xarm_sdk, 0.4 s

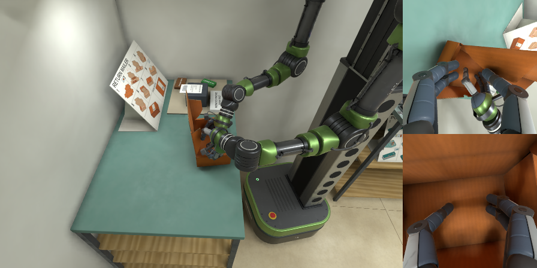R 530 -33 883, 47 -12 -87, -12 -99 7, 60, tips 0 -39 146, 12 38 147, -12 37 147. L 560 91 978, 29 -55 -79, 31 -72 62, 42, tips 0 31 145, 12 -28 147, -12 -28 147. Base. Camera 673 651 1646, -11 -68 -73, -98 18 -2
right.set_servo_cartesian([529.7, -32.8, 882.7, 175.4, -28.9, -4.6])
right.set_gripper_position(401)
right.move_thumb(0.0, -39.2, 145.5)
right.move_index(11.5, 37.8, 147.0)
right.move_middle(-11.5, 37.1, 146.8)
left.set_servo_cartesian([559.8, 90.8, 978.0, 141.8, -2.2, 25.2])
left.set_gripper_position(283)
left.move_thumb(0.0, 31.4, 145.5)
left.move_index(11.5, -27.5, 146.7)
left.move_middle(-11.5, -27.9, 146.5)
base.move(0.0, 0.0, 0.0)

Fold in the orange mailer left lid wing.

right.set_servo_cartesian([528.5, -33.4, 869.9, 175.3, -28.2, -4.5])
right.set_gripper_position(450)
right.move_thumb(0.0, -45.8, 146.3)
right.move_index(11.5, 38.2, 147.0)
right.move_middle(-11.5, 36.8, 147.8)
left.set_servo_cartesian([507.4, 135.6, 963.5, 144.6, 3.1, 21.6])
left.set_gripper_position(272)
left.move_thumb(0.0, 29.3, 146.0)
left.move_index(11.5, -27.0, 146.1)
left.move_middle(-11.5, -28.3, 146.6)
